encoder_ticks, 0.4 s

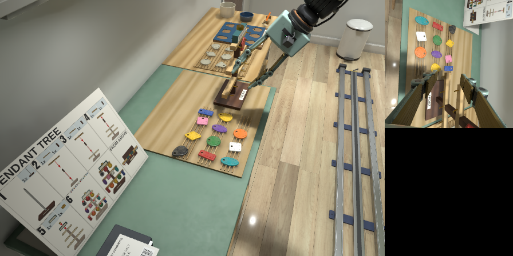R joints 27 33 113 70 30 -8, 818 -226 1069, 52 26 -82, 83 8 55, 69. Torso joints 160. Base. Camera 479 644 1656, 40 -61 -68, -84 -55 0
2355,2419,3339,2844,2384,1961,69,160,0,0,2048

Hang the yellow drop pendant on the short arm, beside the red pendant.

2267,2473,3239,2455,2366,2402,69,160,0,0,2048
